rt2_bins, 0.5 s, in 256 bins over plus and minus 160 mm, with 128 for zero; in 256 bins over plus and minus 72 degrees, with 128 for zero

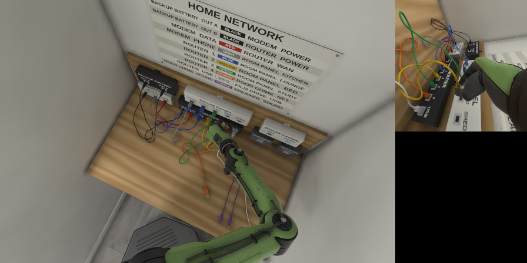R 427 -539 1009, 44 -53 -72, 81 58 7, 3, tips 16 33 124, 17 58 126, 6 45 62, -10 43 56. Base. Camera 141 -307 2063, 28 -13 -95, -42 -91 -1

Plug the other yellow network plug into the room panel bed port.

0 137 115 122 124 118 133 255 128 128 128 128 128 128 128 128 128 128 128 128 128 128 128
